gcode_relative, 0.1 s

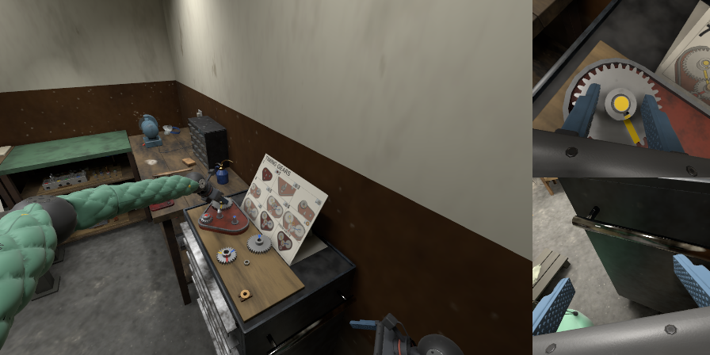R 515 -203 9, 35 74 -57, 92 -40 4, 110. L 1093 277 68, 54 -35 -76, -54 -84 0, 47. Base. Camera 154 6 727, 87 5 -49, 6 -100 0

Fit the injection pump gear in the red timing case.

T2 G91 G1 X-1.4 Y-1.5 Z6.2 A0.0 B0.0 C0.0 S52.6
